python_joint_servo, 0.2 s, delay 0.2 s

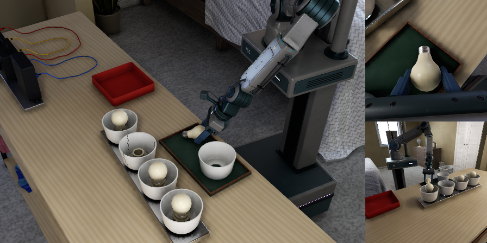R joints -68 61 -37 116 -28 4 -69, 510 190 28, 47 -30 -83, -56 -83 -2, 54. Torso joints 591. Camera 1050 1221 1087, -32 -69 -65, -91 42 0
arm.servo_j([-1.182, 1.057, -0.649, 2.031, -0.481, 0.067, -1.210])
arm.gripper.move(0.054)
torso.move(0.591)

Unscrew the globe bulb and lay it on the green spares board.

arm.servo_j([-1.173, 1.058, -0.637, 2.027, -0.484, 0.075, -1.214])
arm.gripper.move(0.076)
